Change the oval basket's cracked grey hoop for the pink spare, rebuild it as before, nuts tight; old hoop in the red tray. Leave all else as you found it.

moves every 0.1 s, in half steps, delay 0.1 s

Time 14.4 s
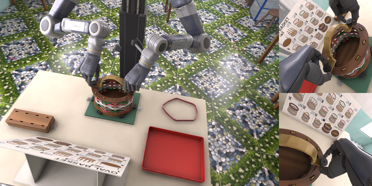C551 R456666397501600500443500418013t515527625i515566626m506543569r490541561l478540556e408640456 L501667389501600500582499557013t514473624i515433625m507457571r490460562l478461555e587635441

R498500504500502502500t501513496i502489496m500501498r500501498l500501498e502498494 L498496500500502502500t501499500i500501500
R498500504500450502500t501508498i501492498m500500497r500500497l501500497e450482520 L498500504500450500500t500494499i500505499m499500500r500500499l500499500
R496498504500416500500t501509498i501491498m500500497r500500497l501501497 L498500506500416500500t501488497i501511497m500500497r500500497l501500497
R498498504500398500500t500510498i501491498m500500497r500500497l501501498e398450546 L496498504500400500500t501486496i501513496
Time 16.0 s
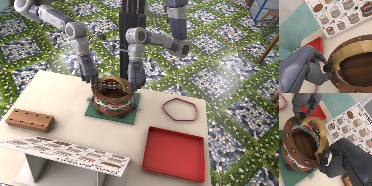C551 R456667398500600500527500404013t517527624i516567625m507543565r491542558l478540553e384624465 L500667389500600500509500600014t514473624i516433625m506456568r490460560l479461554e565650453

R504498500500606502500t499500500i499499500m500500503r499499502l500500502e600582462 L504500500500606500500t500499500i500502500r500500501e598456476
R504500500500608502500t499500500m500500505r500498503 L504500500500608500500t500499500
R504500502500598502500i499498501m500500508r499499508l501499507e600546450 L506500500500598502500t501496500i499503500m500500506r500500506l500500505
R502502504500580502500t499500500i499498501 L504498500500578502500t501500500i499503500
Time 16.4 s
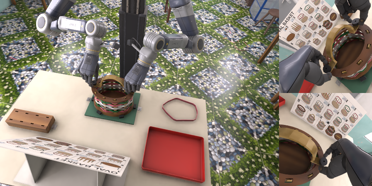C551 R456667397501600500451501413014t516526624i515566625m507543569r491540560l478540555e405639457 L501667389501600500576499565014t514474624i516434625m506456568r490460561l479461555e583639445

R500500504500542502500i500499500 L500496500500542502500t501497500i500501500r500500504
R500500504500490502500t500506499i501496499r500500501l500500501 L498496500500492500500t501493498i501507498m500500499r500499499l500499499
R500498502500444500500t500512498i501491497m500500498r500500497l500500498e448484524 L498500504500446500500t501487497i502512497m500500497r500500497l501500497
R498498504500414500500t501516496i502487496m500500497e414466540 L498500504500414500500i501511497l501499497
